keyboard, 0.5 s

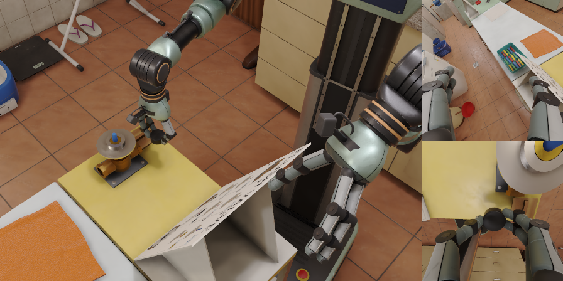R -127 942 808, 0 100 0, -76 0 65, 30, tips 0 -23 145, 12 24 147, -12 24 146. L 124 552 338, -63 66 -41, -25 34 91, 126, tips 0 75 145, 12 -74 147, -12 -74 147. Base. Camera 1036, 1 77 64, 100 -1 0

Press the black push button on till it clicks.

R> a59 r66 s19 q1 x15
